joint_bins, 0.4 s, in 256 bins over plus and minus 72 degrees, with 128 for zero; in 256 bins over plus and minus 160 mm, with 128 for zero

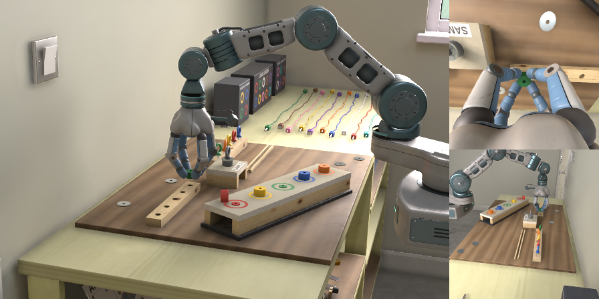R joints 32 -48 43 72 0 64 -31, 664 51 74, 1 0 -100, 67 74 0, 21, tips 0 -19 157, 19 0 157, 0 20 157, -21 0 157. Torso joints 568. Base. Camera 112 1625 614, 27 -92 -28, -96 -29 3

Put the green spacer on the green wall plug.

143 101 103 164 128 117 140 10 128 128 128 128 128 128 128 128 128 128 128 128 128 128 128 128
